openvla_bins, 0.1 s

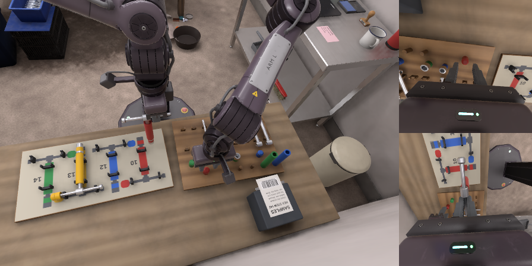R -116 -46 588, -11 47 88, -23 -87 44, 7. L 27 102 687, -11 48 87, -97 15 -20, 34. Base. Camera 1522, 11 -48 -87

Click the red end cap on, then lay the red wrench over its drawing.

128 128 128 128 128 128 0 127 131 134 128 128 128 78 128 128 128
